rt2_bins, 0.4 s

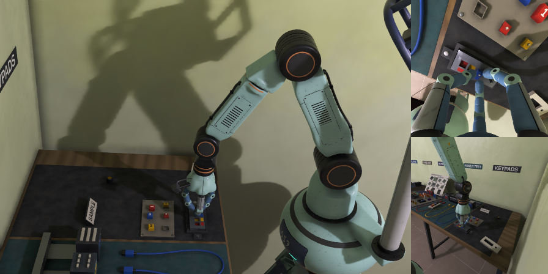R 327 -149 892, 2 0 -100, -33 -94 -1, 16, tips 0 -15 146, 14 8 147, -14 8 146. Base. Camera 841 827 1883, -39 -74 -55, -91 40 11

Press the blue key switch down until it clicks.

0 128 129 130 128 130 128 255 128 134 128 123 125 128 132 125 128 128 128 128
